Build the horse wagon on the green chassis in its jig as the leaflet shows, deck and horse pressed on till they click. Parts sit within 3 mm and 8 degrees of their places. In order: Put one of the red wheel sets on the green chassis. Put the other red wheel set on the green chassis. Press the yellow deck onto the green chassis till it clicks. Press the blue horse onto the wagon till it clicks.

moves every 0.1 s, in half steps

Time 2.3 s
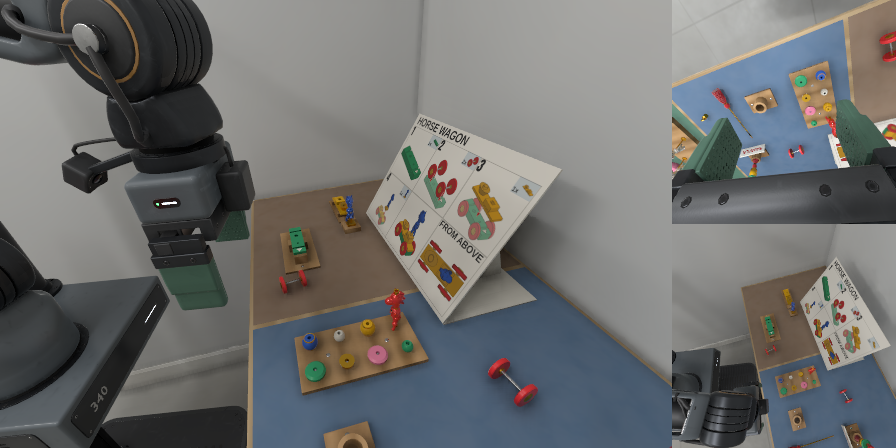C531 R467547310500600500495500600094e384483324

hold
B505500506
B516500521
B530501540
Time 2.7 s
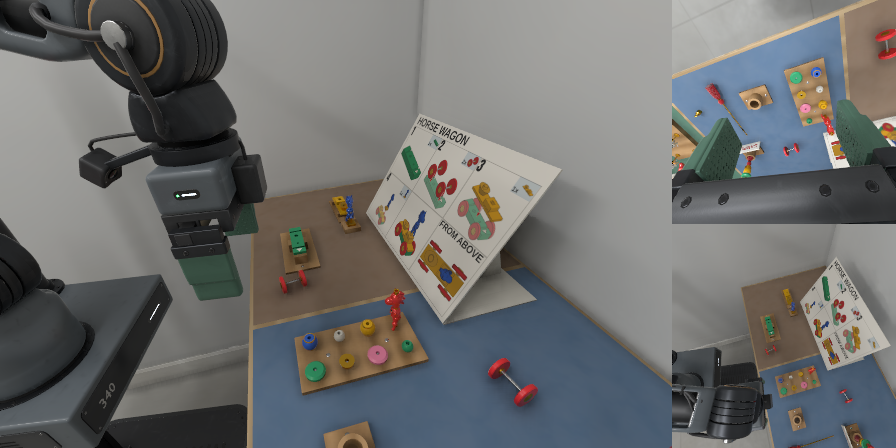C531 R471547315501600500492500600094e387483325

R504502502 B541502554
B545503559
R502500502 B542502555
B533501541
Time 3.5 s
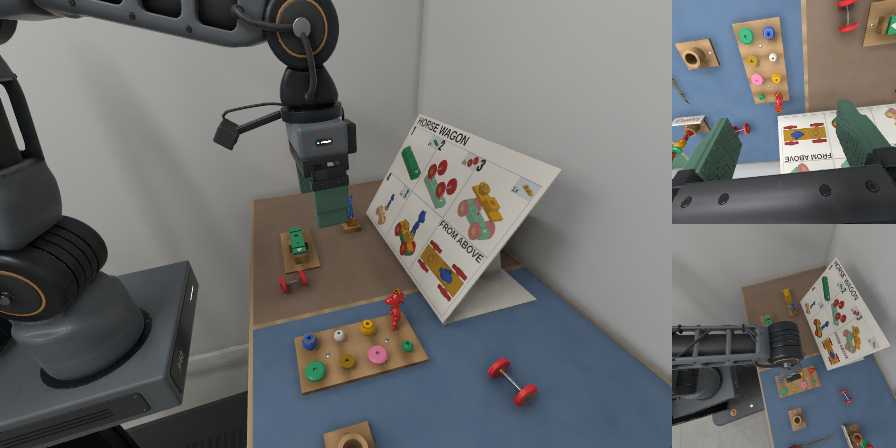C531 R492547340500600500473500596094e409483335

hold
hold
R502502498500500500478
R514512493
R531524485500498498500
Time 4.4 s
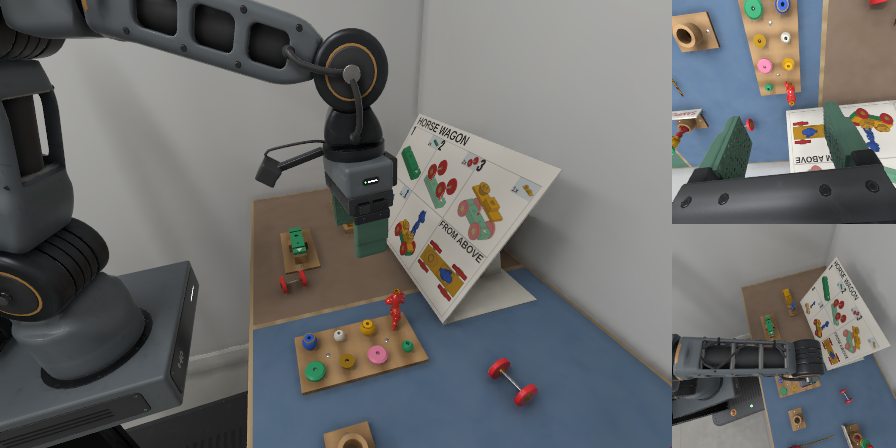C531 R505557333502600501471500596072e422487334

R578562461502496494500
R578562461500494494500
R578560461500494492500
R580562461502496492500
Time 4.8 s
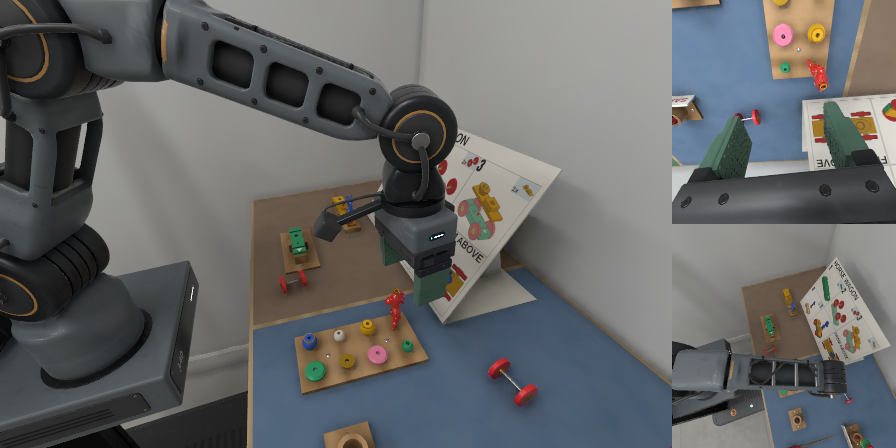C531 R522570325506600502468500595072e438496331

R580562461502496492500
R580562461502494494500
R578560461500494494500
R578560461500496494500
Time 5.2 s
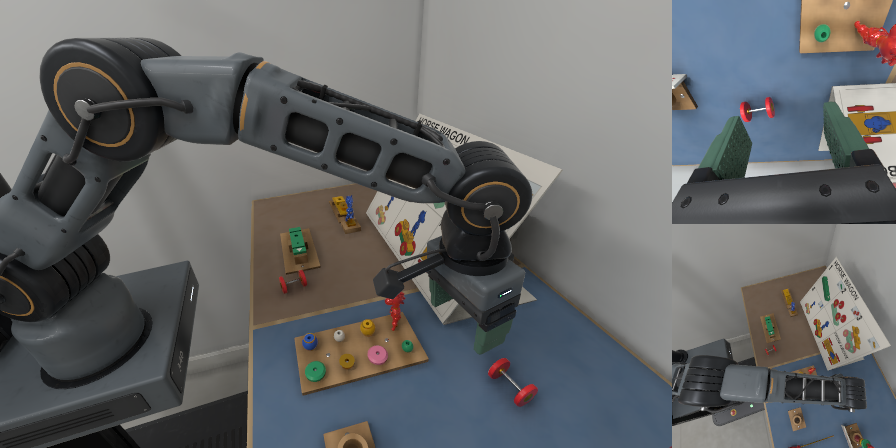C531 R536582318509600504464499593072e453510326

R573558465502496494500
R565552469
R551540474500498496500
R535528483
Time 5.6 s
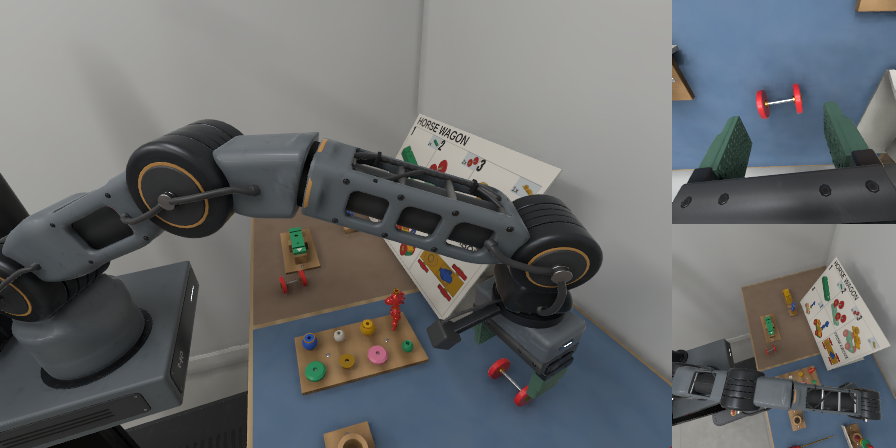C531 R551593310511599505462499593072e464529322

R518514493
R506504496500500498500
hold
R500498500
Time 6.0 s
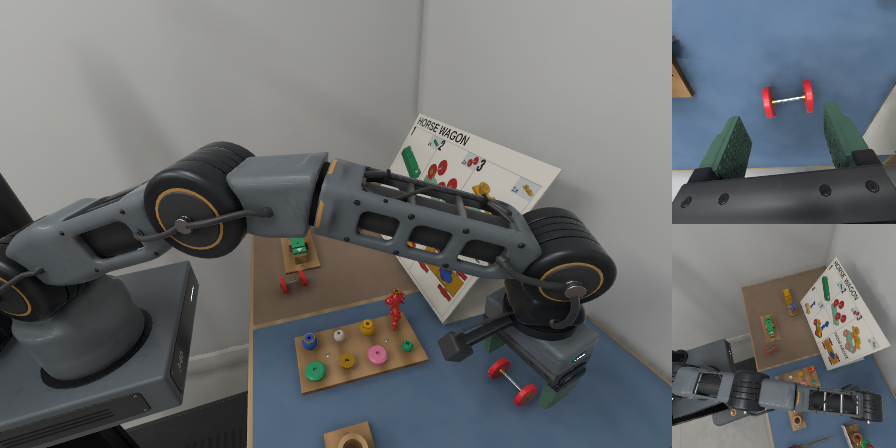C531 R554596308513599505462500593072e466533321

R500502502500500500496
R498514504496500506500
R496528508494500512500
R498542508496500510500
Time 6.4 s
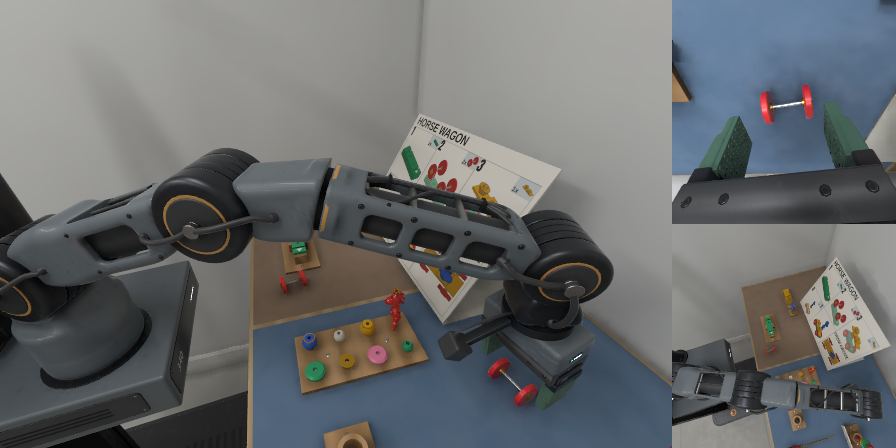C531 R554598309510599504462501592072e467536322

R500546506
R500538502
R500530502500500500460
R500514500500500500460
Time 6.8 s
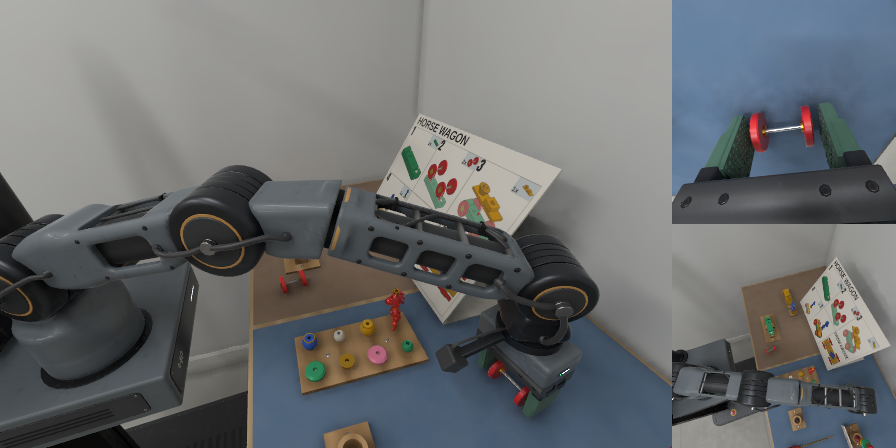C531 R553607310507600502462501593059e468540323

R500504500500500500460
R500500500500500500460
R500500500500500500490
R500500500500500500490
R500500500500500500490
hold
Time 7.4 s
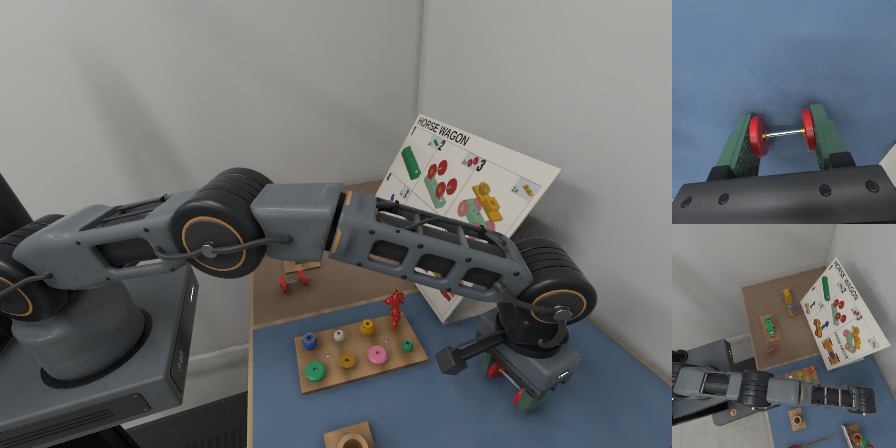C531 R554608310507600502462501593049e468541323

hold
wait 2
R498476500
R496452504500502500500
R481430521500512500500
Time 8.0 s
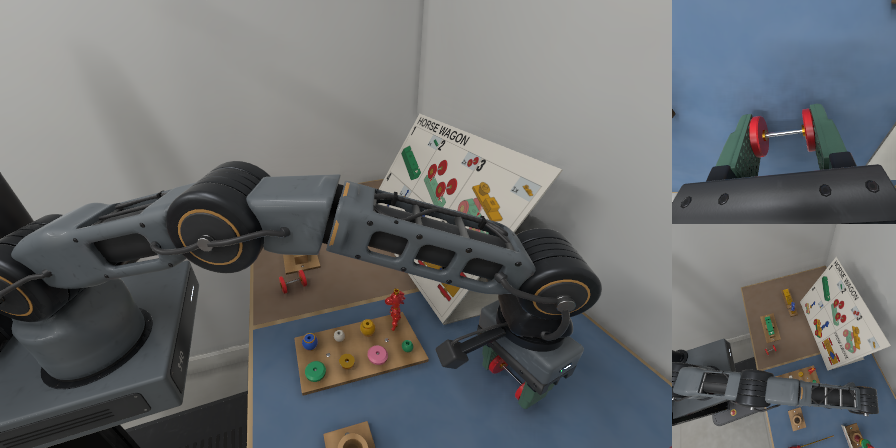C531 R553603310507600502463501593049e467538323

R462424540500524502500
R450420554500532502500
R445426560500536502500
R443430564500538502500
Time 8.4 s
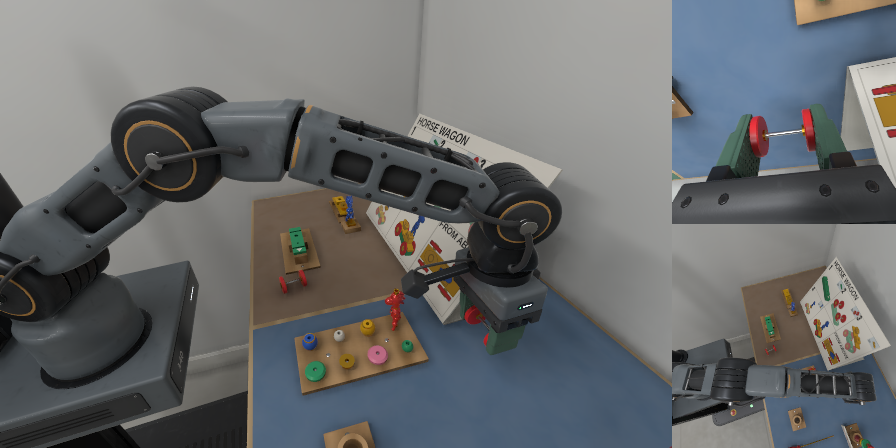C531 R544587321507600501483500599049e459517328

R439432568500540502500
R437442571500542502500
R433456573502544502500
R429474577502544504500
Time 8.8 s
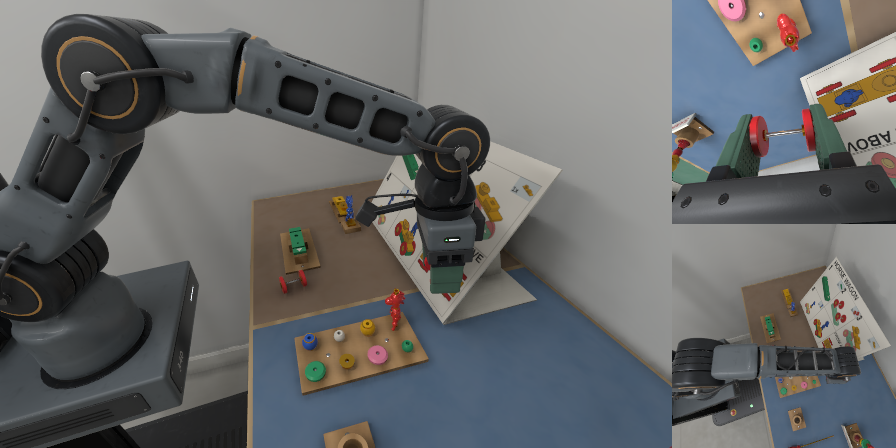C531 R531575335507600499513500599049e446502335

R425490577502544504500
R423506579500546504500
R423514577500546504500
R423522577502544502500
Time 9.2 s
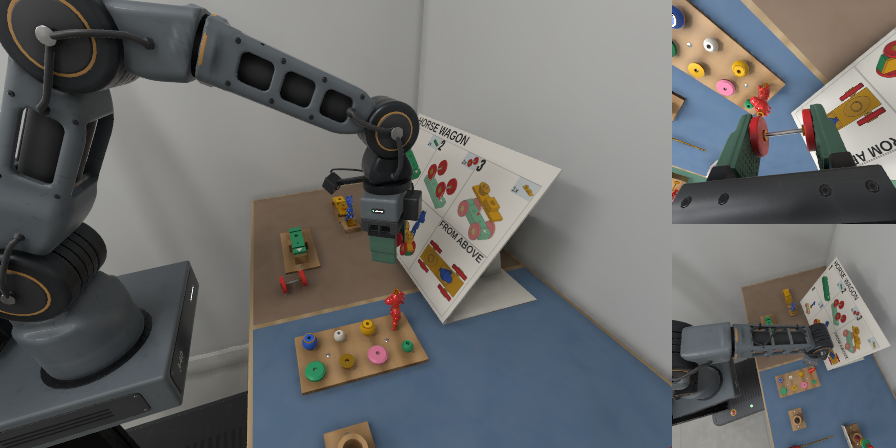C531 R515575352504600498545500589049e435494341

R425528575502544502500
R425532573502544502500
R425534573502544502500
R423536573502544502500
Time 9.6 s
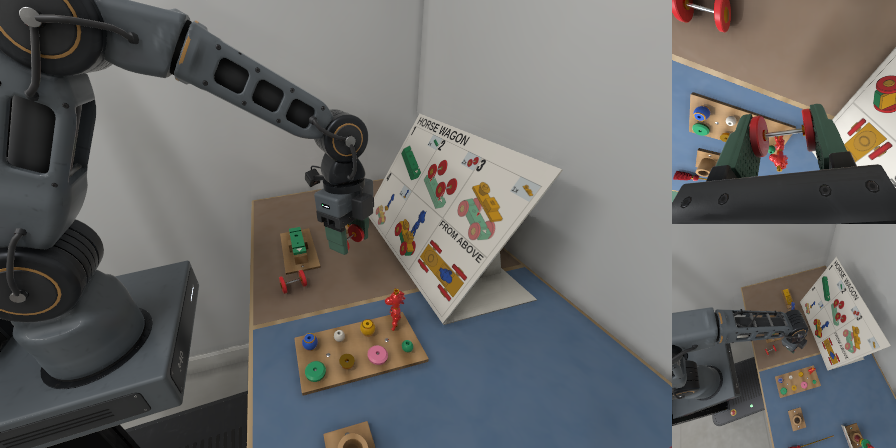C531 R501581366502600498568500573049e428490346

R425536573502546502500
R427536571502546502500
R427536571504544502500
R429536567504542500500
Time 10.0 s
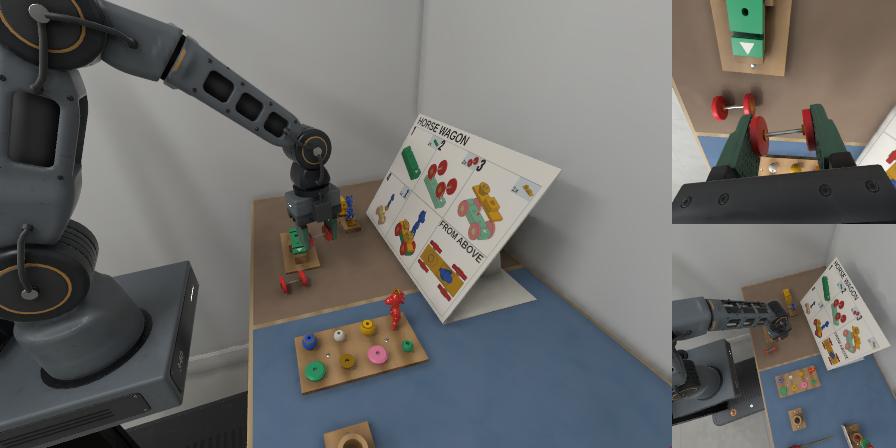C531 R485589381501600498588500547049e423489351

R435532561502538500500
R452526548502530500500
R467518533502520500500
R483510517502510502500
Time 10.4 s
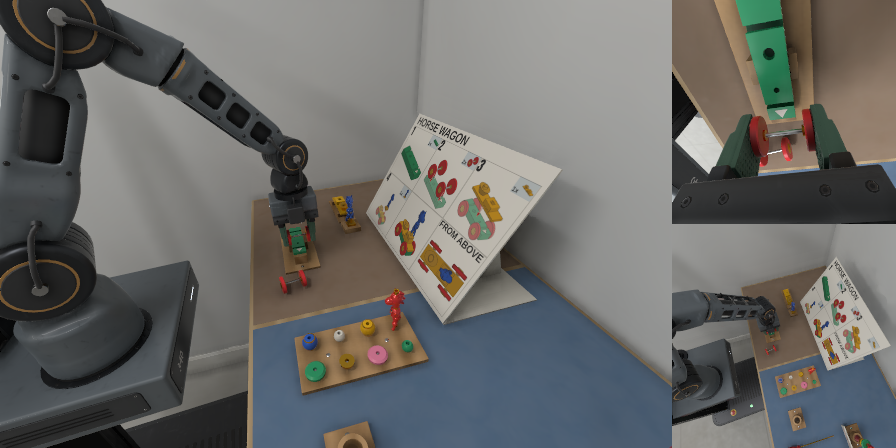C531 R472595394501600500597499522049e421490356

hold
R500500500500500500500
hold
hold
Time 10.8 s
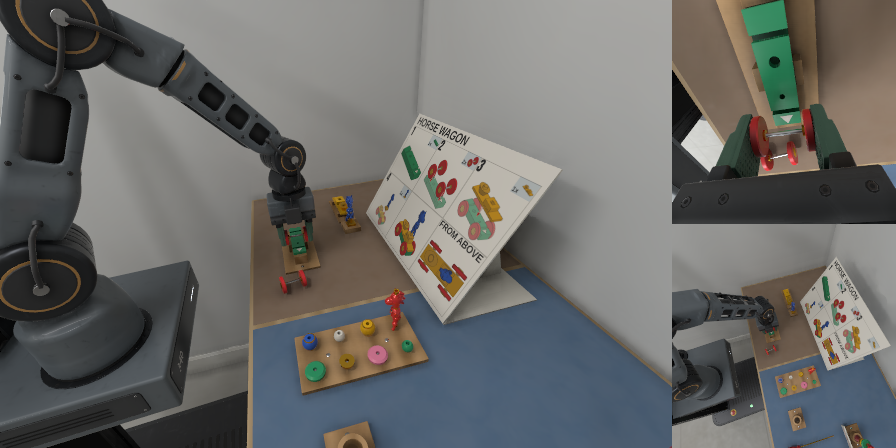C531 R471596394500600500598500521049e421490356

R502518500
R504534498
R504538498
R502532500
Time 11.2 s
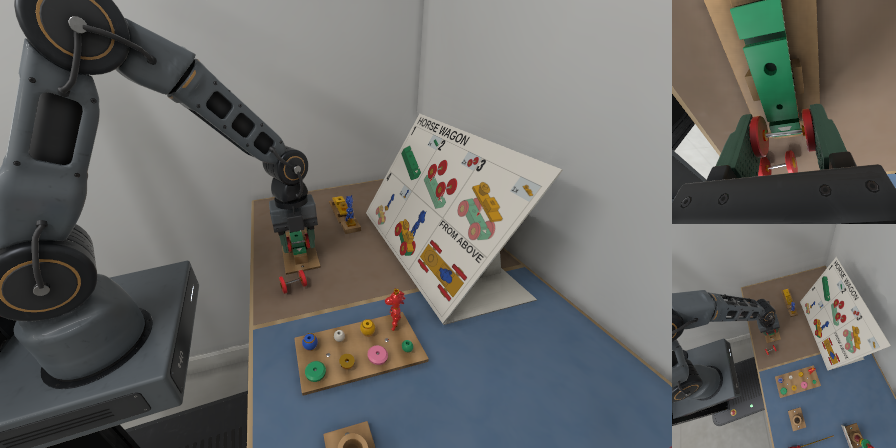C531 R472600394500600500598500521049e424492358

R500526500
R500520500500500500517
R500510500
hold
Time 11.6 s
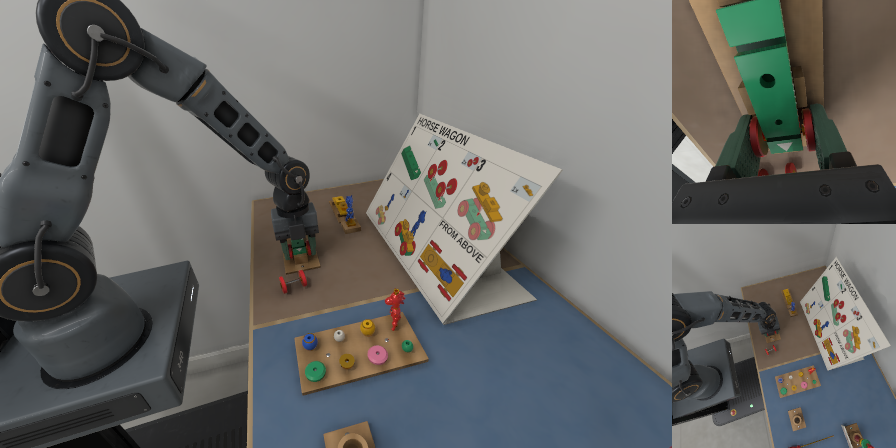C531 R472606394500600500598500521053e426493360

hold
hold
hold
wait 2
R500482500
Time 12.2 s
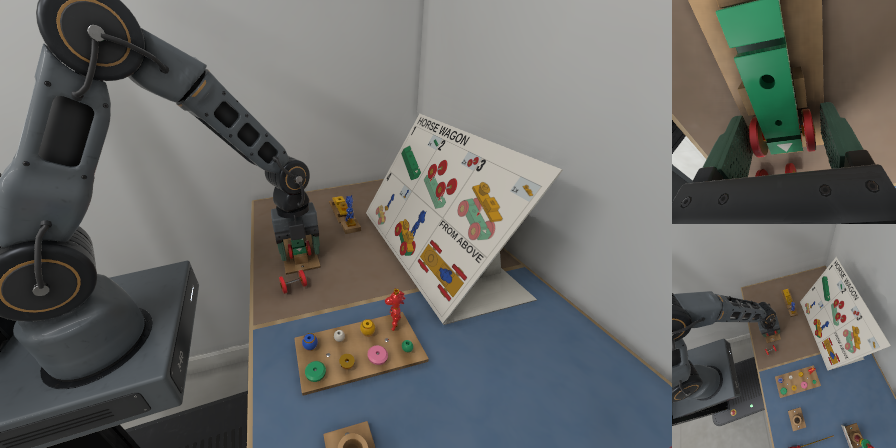C531 R472606394500600500598500521066e426493360

R500460498
R498440488
R499436474500496500506
R498454446500488500500
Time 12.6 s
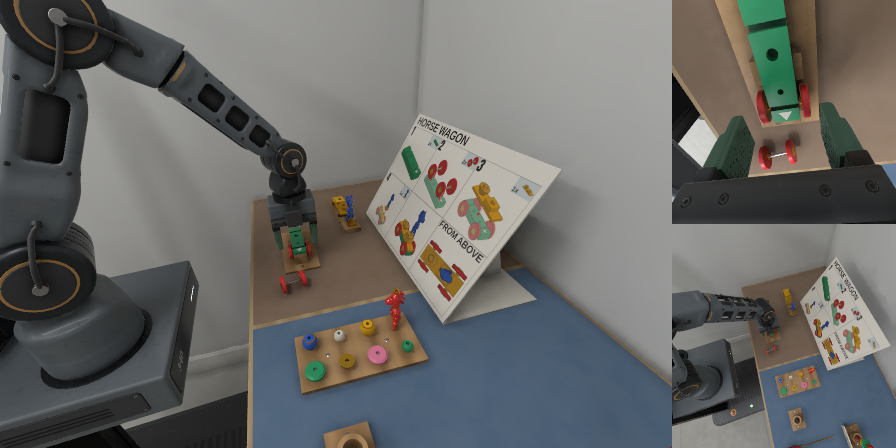C531 R472595392500600500597500522066e420489354

R495478420500480500500
R494496412500480502500
R495502422500482500500
R498506440498486500500
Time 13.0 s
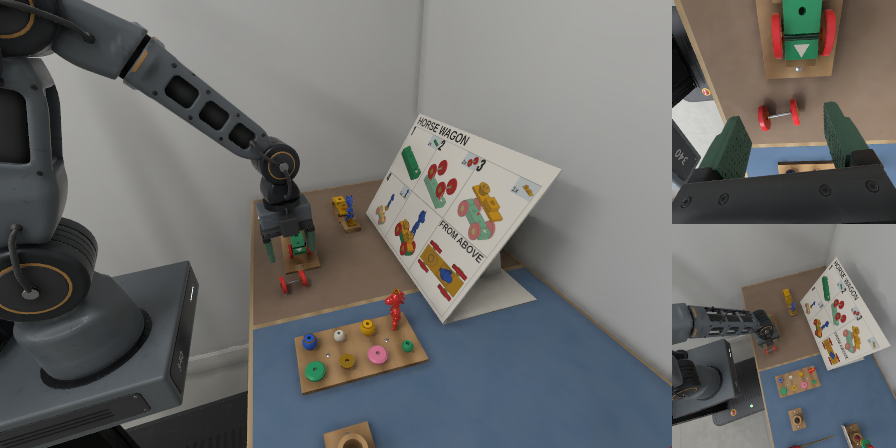C531 R471592377500600501594500534072e415485346

R498504458498492500500
R499502478
hold
hold
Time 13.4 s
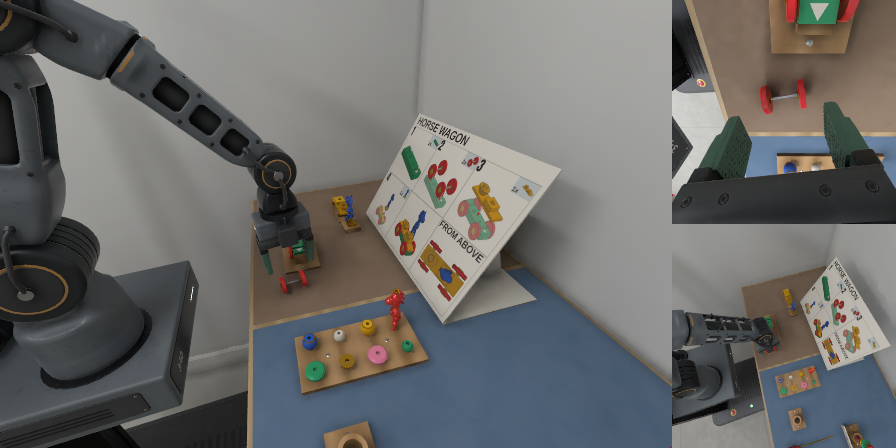C531 R471593369500600500592500538072e414485344

hold
hold
R500520500500498500496
R500542500
R500558500
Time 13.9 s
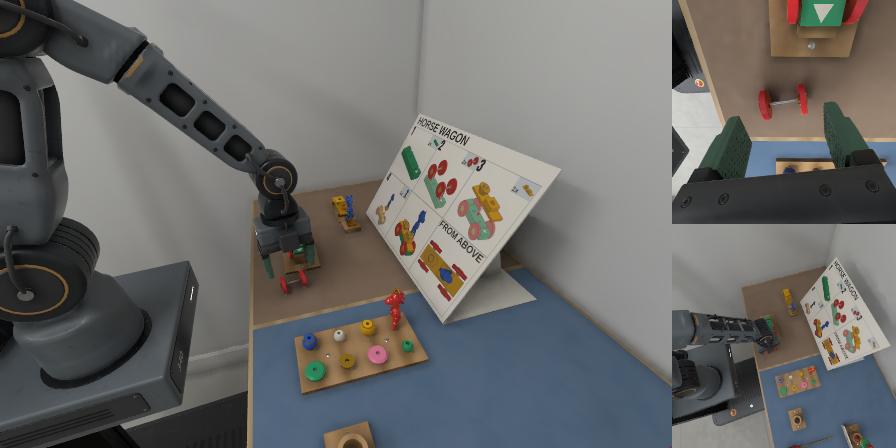C531 R471595369500600500592500539072e417486345

R500562500
R500552500
R500536500500500500460
R500518500500500500460
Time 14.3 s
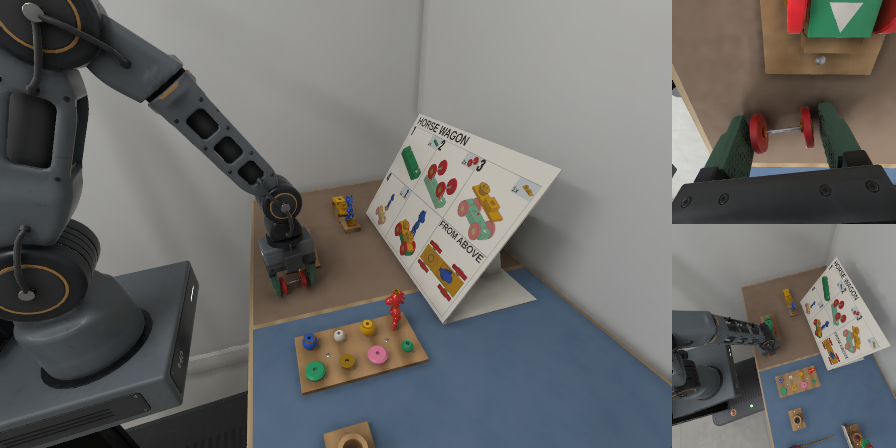C531 R471607369500600500592500539064e425490349

R500506500500500500460
R500500500500500500460
R500500498500500500490
R500500500500500500490
R500500500500500500490
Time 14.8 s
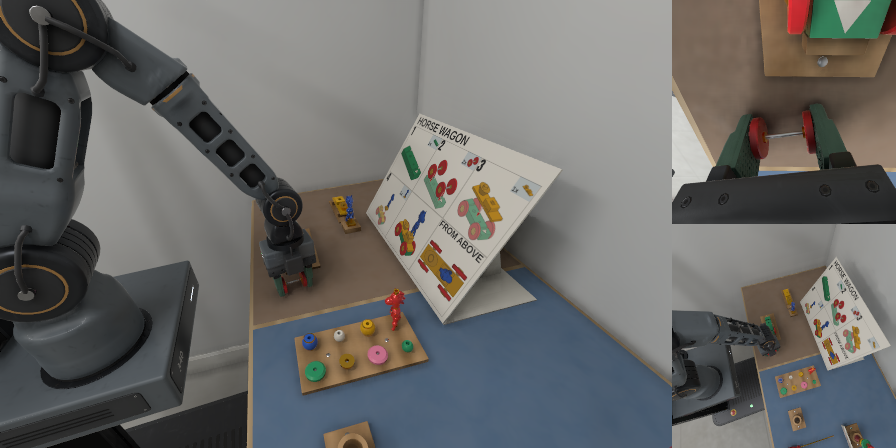C531 R471608369500600500592500539049e426490349

hold
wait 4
R500476502
R500452508
R499434528500504500500
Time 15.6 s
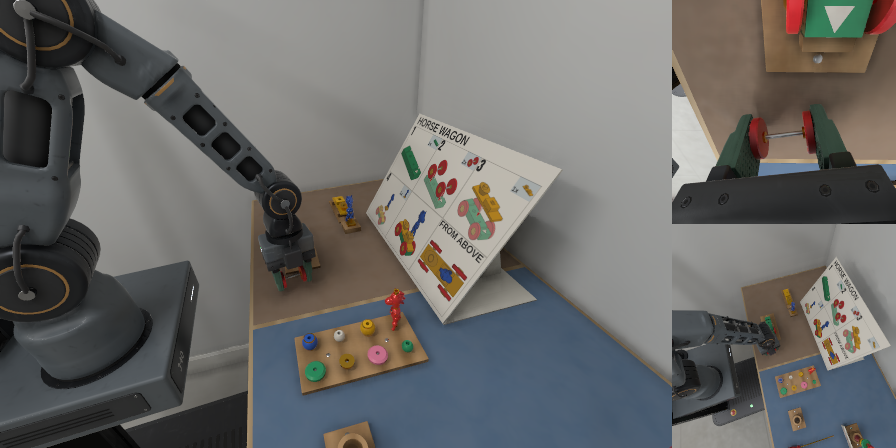C531 R471604370500600500592500539049e422488348

R498428552500506500500
R497432578500510500500
R494448594500512500500
R494474606502516500500
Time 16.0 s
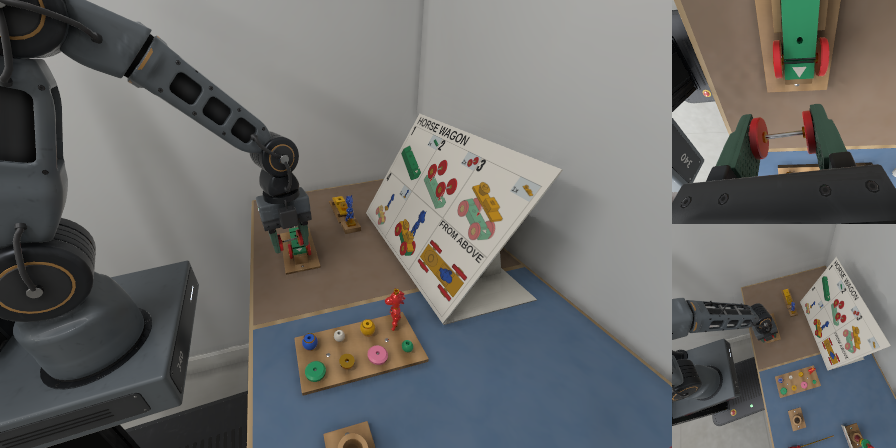C531 R470591382500600499594500534049e415486349

R494496608502516500500
R494520600502514500500
R494536588500512500500
R495538566500508500500
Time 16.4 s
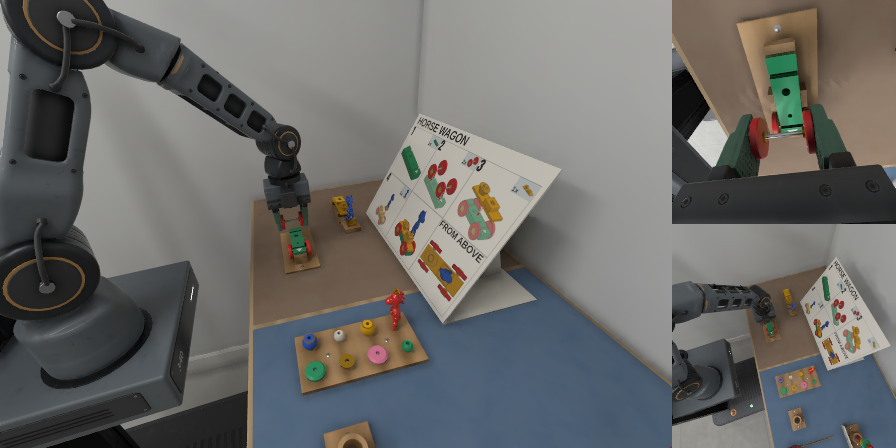C531 R469592406500600499597500523049e420491360

R498530544502504500500
R499518522
hold
hold
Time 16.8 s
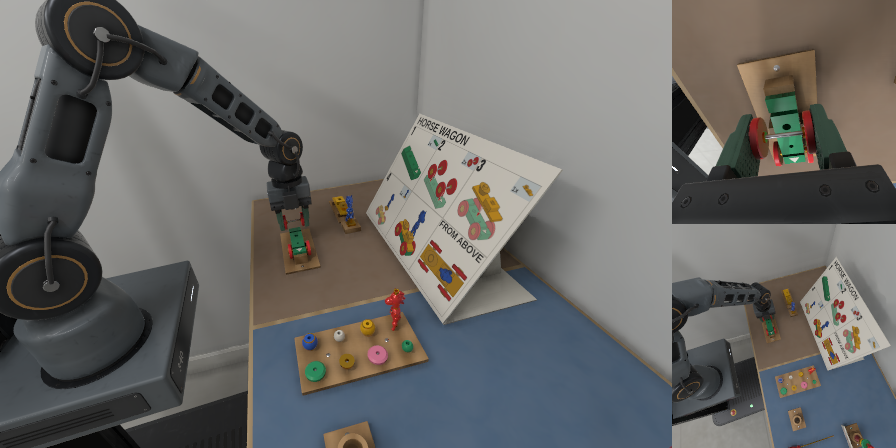C531 R468596412500600500598500521049e422494365

hold
hold
hold
R500516500
R500532500
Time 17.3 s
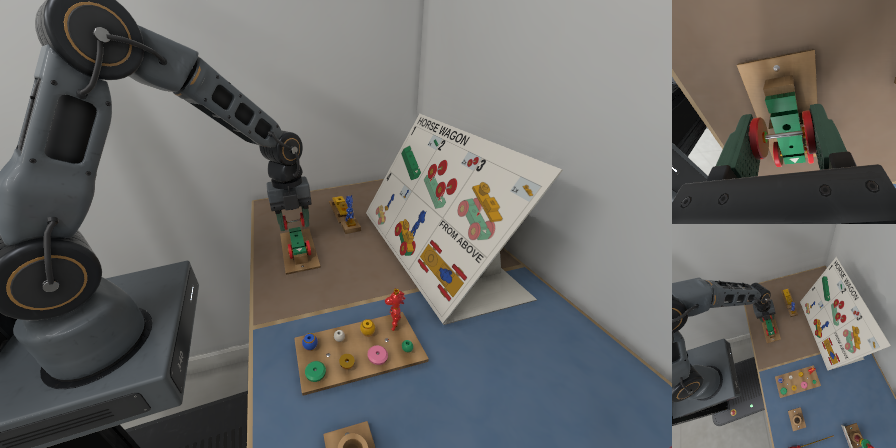C531 R468597412500600500598500521049e423494365

R500538500
R500532500
R500524500
R500518500500502500517
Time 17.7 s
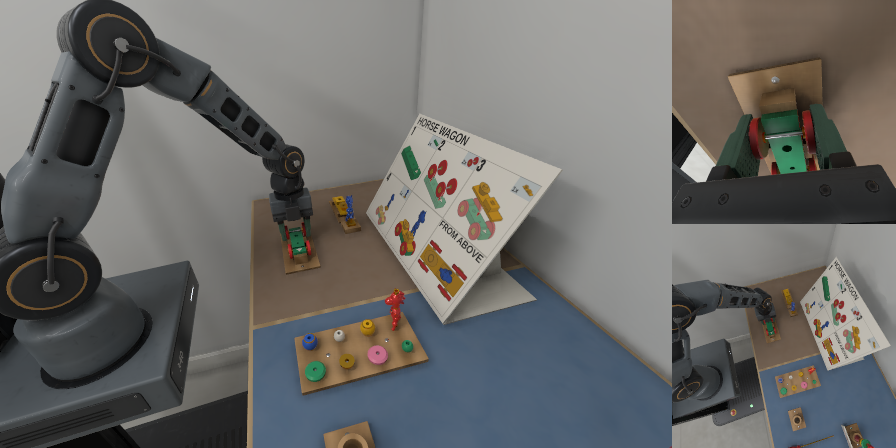C531 R468604412500600500598500521049e425497368

R500512500
R500504500500500500500
hold
hold
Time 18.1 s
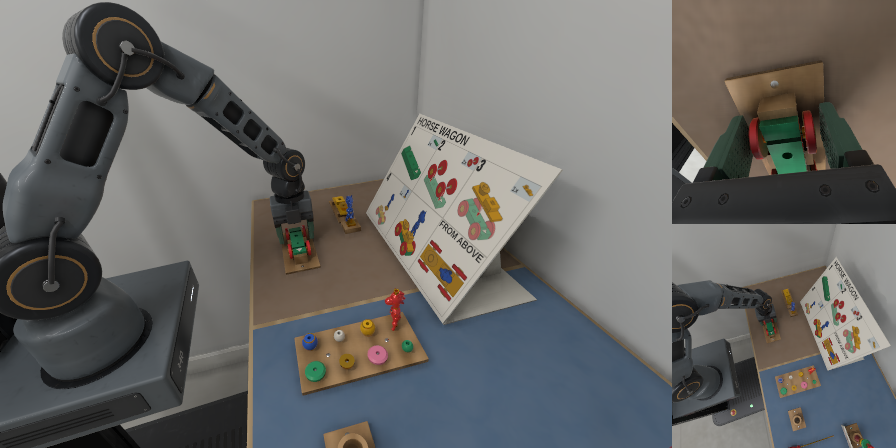C531 R468606412500600500598500521066e426497369

hold
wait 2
R500478500
R502454500
R506430508
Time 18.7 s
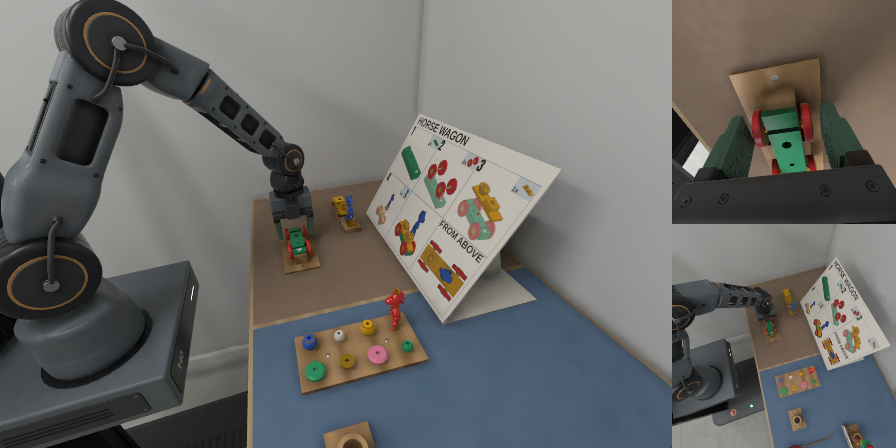C531 R468601412500600500598500521066e424495367

R513424523500500500480
R530448551
R549480576
R562498591
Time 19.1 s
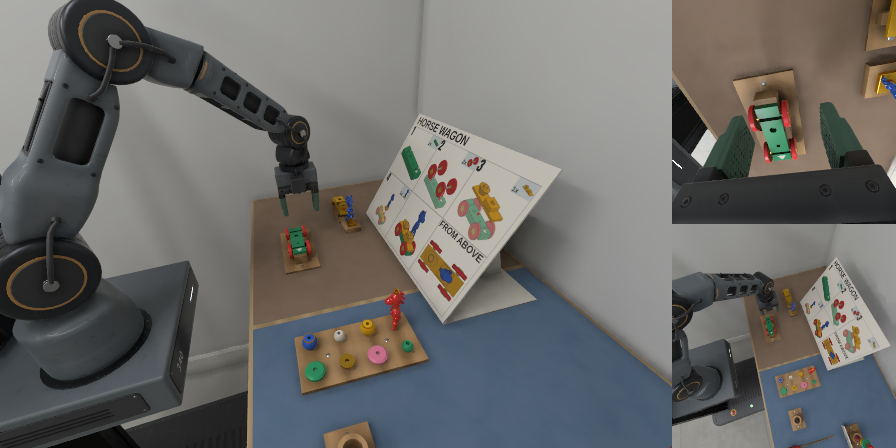C531 R474590422500600500598500521062e425497369

R564500591
R564500589
R566500587
R563500581
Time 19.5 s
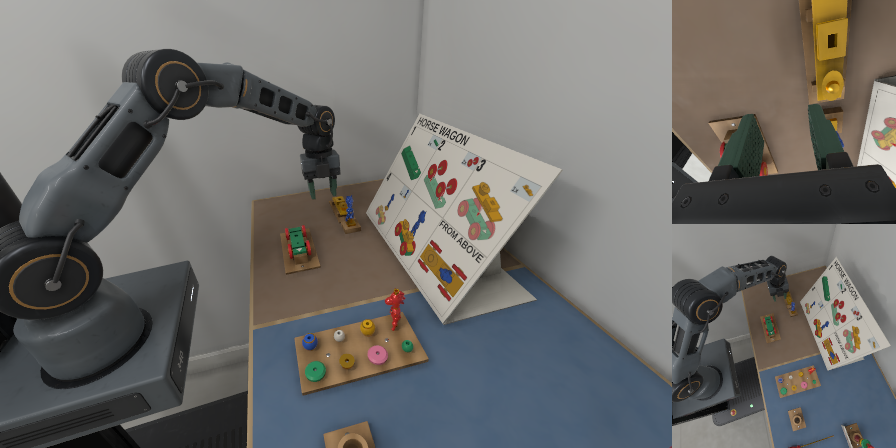C531 R488590440500600500598500521046e435513381

R557500572
R544502556
R530504537
R515502519
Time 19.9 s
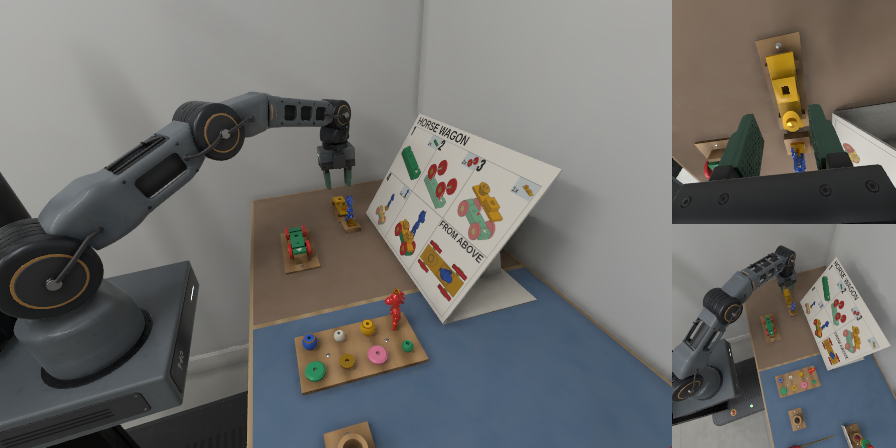C531 R497590452500600500598500521046e441532390

hold
hold
hold
R500518494500500500496
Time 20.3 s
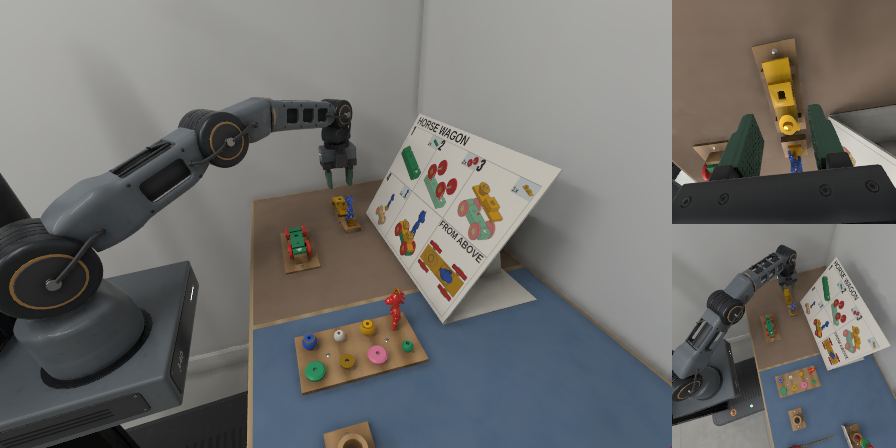C531 R498590453500600500598500521046e442534390

R500536488
R503552486
R502556488
R500548492
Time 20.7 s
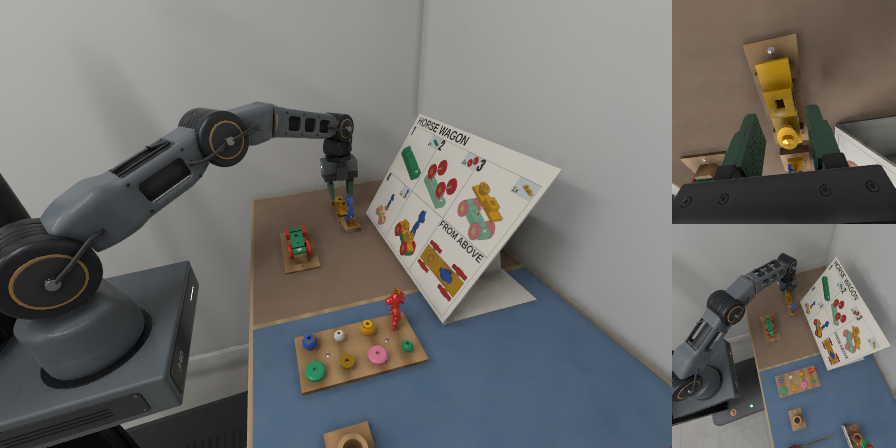C531 R498599451500600500598500521042e442534389

R498532496500500500460
R500516498500500500460
R500504500500500500467
R500500500
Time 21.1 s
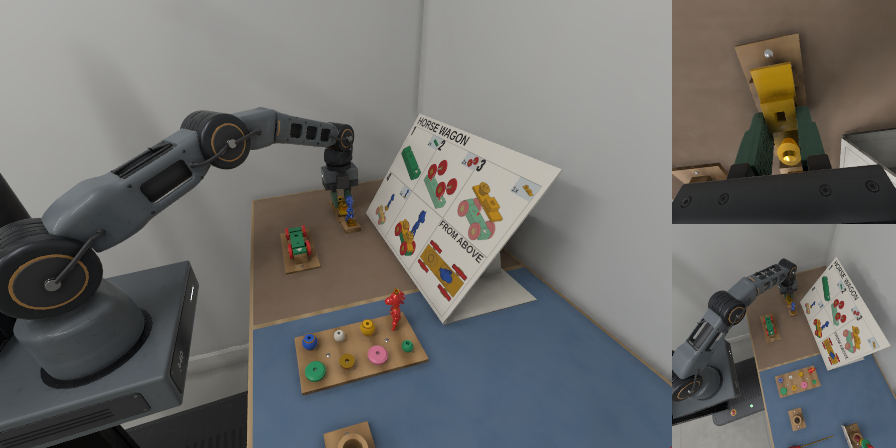C531 R498604450500600500598500521025e443535390

hold
hold
R500478500
R498458500500494500500
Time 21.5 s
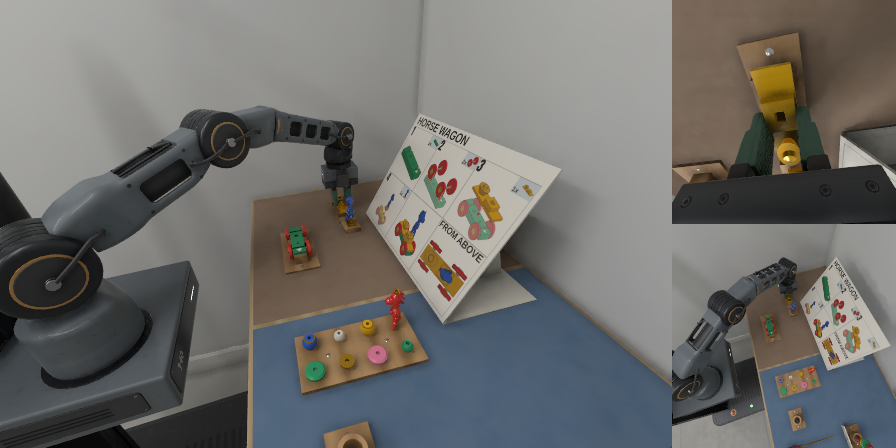C531 R498601450500600500598500521025e442534389

R492452496500474500500
R486466489500454500500
R483478485500440500500
R479488481500432500500
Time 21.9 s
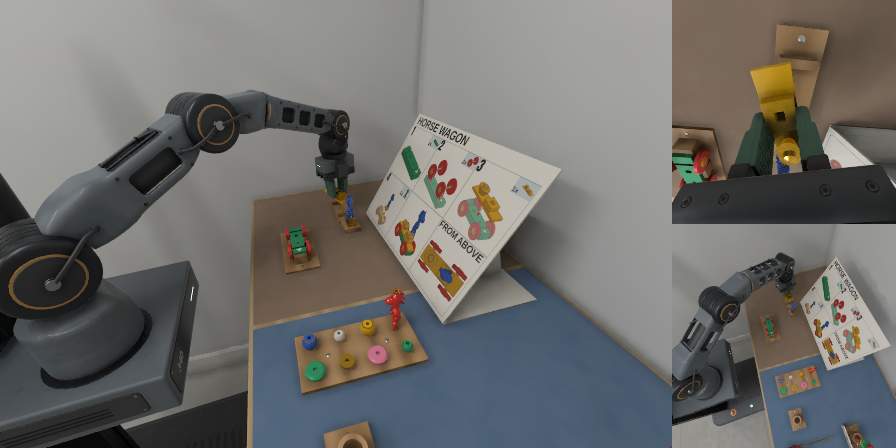C531 R495594448500600500584500554025e440526387

R479490481500428500500
R479490479500428502500
R479488477500430502500
R479488475500430500500
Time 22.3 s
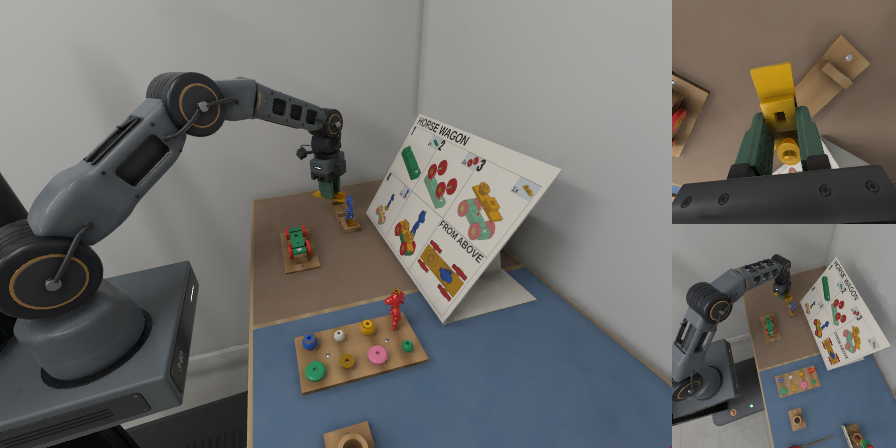C531 R491592444500600500546500589025e437518384

R479488475500430500500
R479490475500428500500
R479492473500428502500
R477490471500430500500
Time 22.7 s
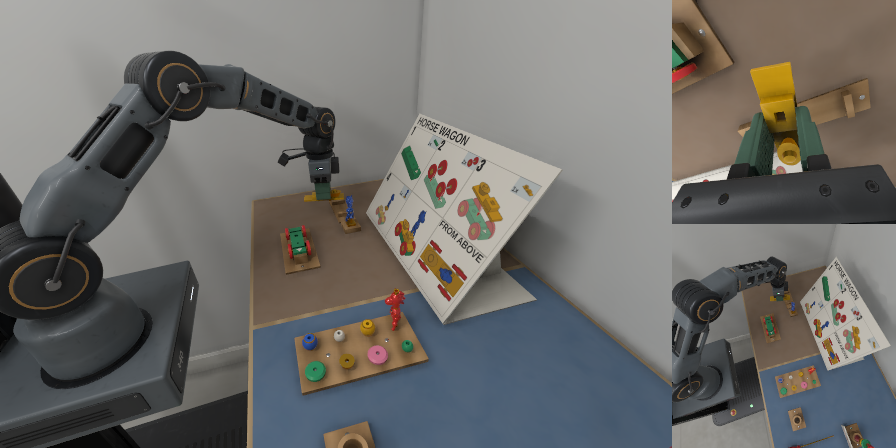C531 R486591438500600500495500600025e434511380

R477492467500430500500
R477492467500430500500
R479492465498430502500
R482492461498428500500
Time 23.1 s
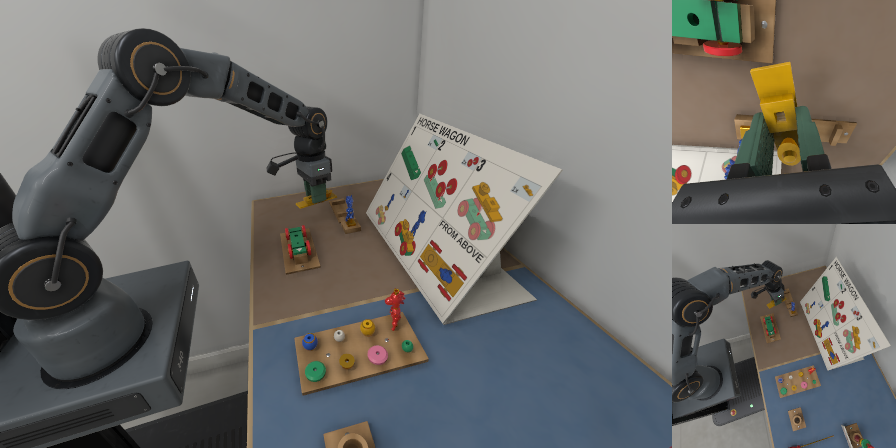C531 R481589431500600500447500585025e430504375

R486496457500428500500
R488496453500430500500
R494498450500430502500
R498498448500430500500
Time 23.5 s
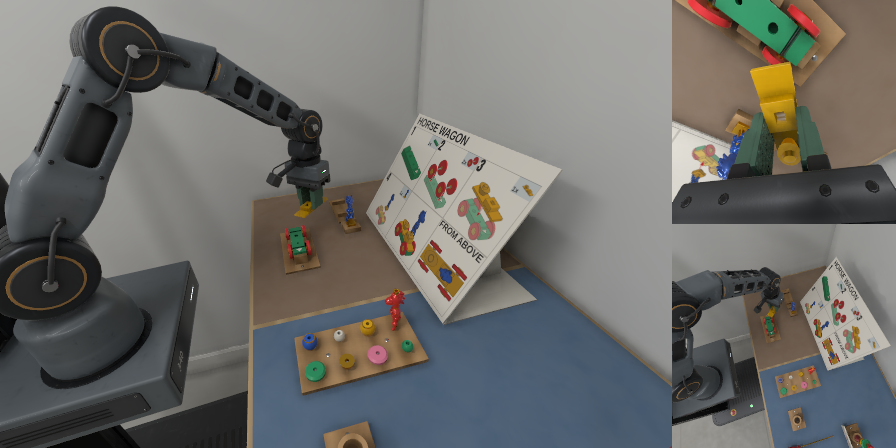C531 R479588421500600500412500547025e427498369

R500500446500430500500
R500498446500430500500
R500498448500434500500
R500498452500442500500
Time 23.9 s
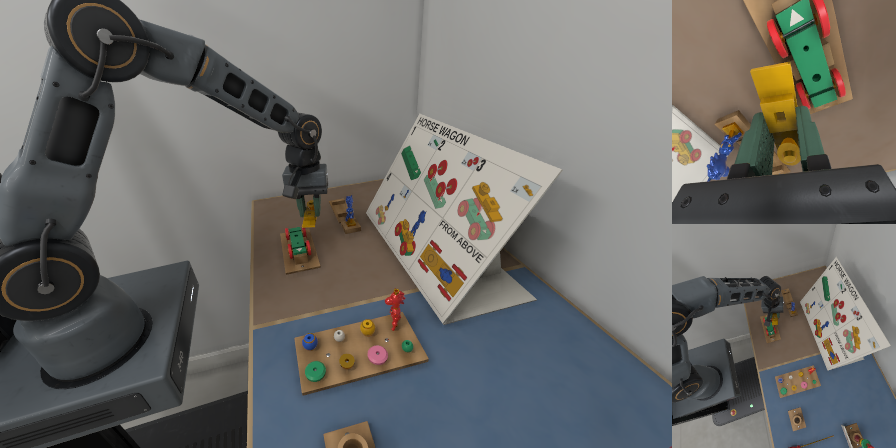C531 R479588410500600501400500499025e425494363

R499500464498454500500
R501500476498468500500
R500500488500482500500
hold
